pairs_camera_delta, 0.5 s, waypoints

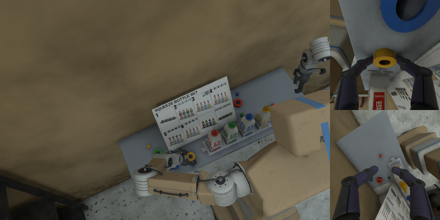R 627 -116 1343, 12 43 89, -11 90 -42, 28, tips 0 -22 146, 0 22 147. L 138 254 1527, 50 7 86, -62 -67 41, 44, tips 0 30 146, 0 -31 147. Base. Camera 2286, -13 -44 -89

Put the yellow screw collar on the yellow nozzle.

R: grip=+1 thumb thumb_x=+0 thumb_y=+0 thumb_z=+0 index index_x=+0 index_y=+0 index_z=+0 | L: position x=+1 y=-7 z=-16 rotation rx=+0.0 ry=+0.1 rz=+0.2 grip=-18 thumb thumb_x=+0 thumb_y=-24 thumb_z=-9 index index_x=+0 index_y=+35 index_z=-14
